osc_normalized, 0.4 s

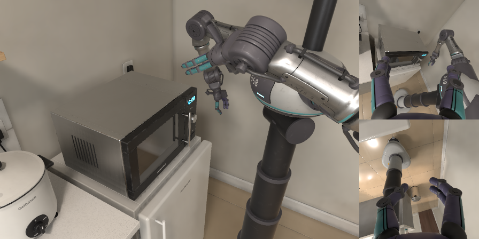R 48 -364 1065, -33 13 -94, -77 -61 19, 32, tips 0 -22 96, 8 21 97, -8 21 97. L 315 106 1493, 9 -92 -37, -88 -25 41, 83, tips 0 50 96, 8 -49 97, -8 -49 97. Camera 495 598 1671, -21 -82 -54, -97 24 1

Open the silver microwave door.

[0.232, 0.158, 0.000, -0.433, 0.089, 0.056, 0.23, 0.000, 0.000, 0.000, 0.000, 0.000, 0.000, 0.000, 0.000, 0.000, 0.000, 0.000, 0.000, 0.000, 0.000, 0.000, -1.00, 0.000, 0.000, 0.000, 0.000, 0.000, 0.000, 0.000, 0.000, 0.000]
